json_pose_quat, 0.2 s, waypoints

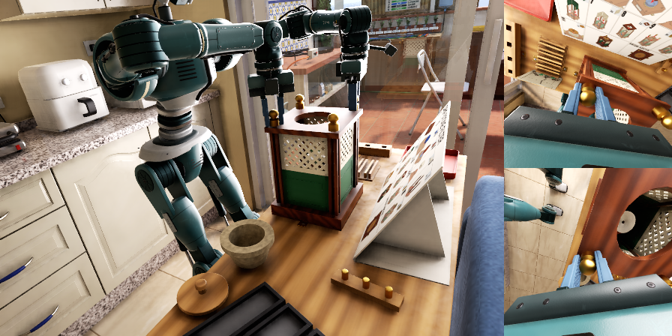R 423 -85 280, 0 0 -100, 85 53 0, 26. L 585 74 283, 0 0 -100, 11 -99 0, 26. Base. Camera 826 -792 536, -52 74 -43, 85 52 -12
{"right": {"position": [0.423, -0.085, 0.280], "rotation": [0.001, -0.483, -0.876, 0.001], "gripper": 0.026}, "left": {"position": [0.585, 0.074, 0.283], "rotation": [0.000, 0.999, 0.053, -0.001], "gripper": 0.026}, "base": [0.000, 0.000, 0.000]}

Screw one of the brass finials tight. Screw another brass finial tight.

{"right": {"rotation": [0.003, -0.639, -0.769, 0.002], "gripper": 0.036}, "left": {"rotation": [0.004, 0.990, -0.139, 0.000], "gripper": 0.036}}
